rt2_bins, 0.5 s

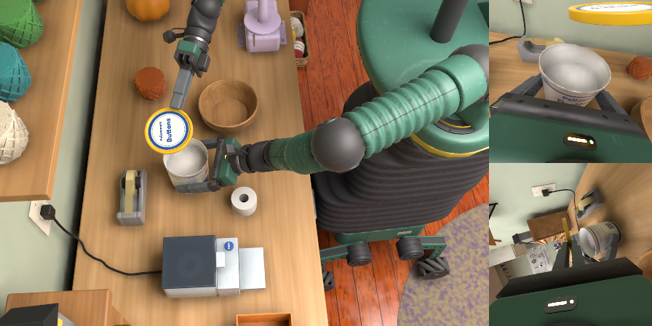R 652 14 187, 37 87 -33, -14 -30 -94, 8. L 648 109 45, 85 -23 -47, -26 -97 0, 110. Camera 558 756 1183, -4 -49 -87, -99 11 -1

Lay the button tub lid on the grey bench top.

0 152 75 82 113 133 82 255 108 134 140 129 128 128 0
